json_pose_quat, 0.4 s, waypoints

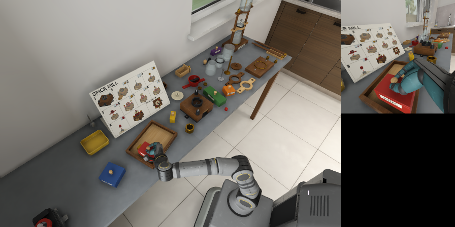R 591 62 956, 79 0 -62, -1 -100 0, 6, tips 13 26 104, 13 52 105, 6 38 53. Base. Camera 265 439 1856, 29 -55 -79, -89 -45 -1
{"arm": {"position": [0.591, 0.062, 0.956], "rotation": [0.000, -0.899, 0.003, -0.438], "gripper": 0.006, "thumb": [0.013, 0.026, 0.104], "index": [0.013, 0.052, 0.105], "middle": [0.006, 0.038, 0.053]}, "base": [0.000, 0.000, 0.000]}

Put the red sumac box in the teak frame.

{"arm": {"position": [0.590, 0.063, 0.941], "rotation": [-0.001, -0.898, -0.003, -0.439], "gripper": 0.000, "thumb": [0.014, 0.032, 0.103], "index": [0.014, 0.045, 0.103]}, "base": [0.000, 0.001, 0.001]}
